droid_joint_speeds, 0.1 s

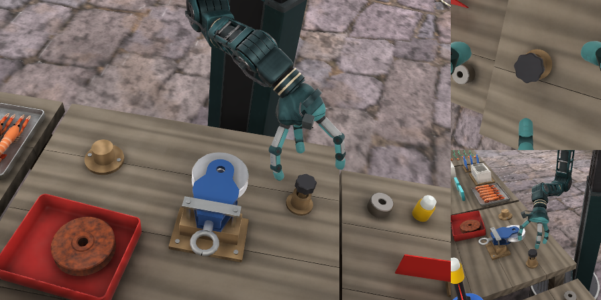R joints -64 -6 116 34 -55 129, 201 395 131, 13 44 -89, 28 -88 -39, 121, tips 0 -69 152, 60 35 153, -60 34 153. Torso joints 761. Base. Camera 806 655 823, -54 -42 -73, -67 74 6

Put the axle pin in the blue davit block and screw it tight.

[-0.12, 0.74, -0.58, -0.45, -1.00, 0.64, 0.31, 0.000, 0.013, 0.000, -0.026, -0.015, 0.000, 0.028, -0.016, 0.000, 0.000, 0.000, 0.000, 0.00]
